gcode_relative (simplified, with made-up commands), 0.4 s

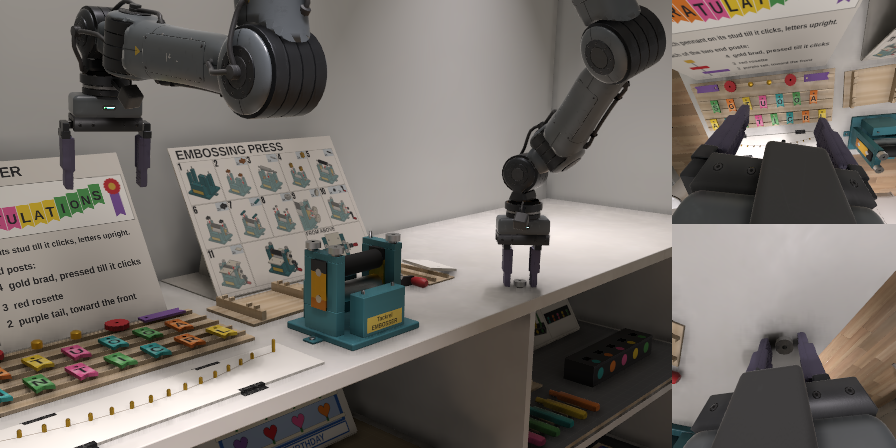R 138 -470 16, 0 0 -100, -76 -65 1, 39. L 400 246 253, 10 0 -99, -29 -96 -3, 94. Base. Camera -635 790 413, 70 -69 -20, -70 -71 1

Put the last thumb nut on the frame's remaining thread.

T1 G91 G1 X0.0 Y0.0 Z0.0 A0.0 B0.0 C0.0 S0.0
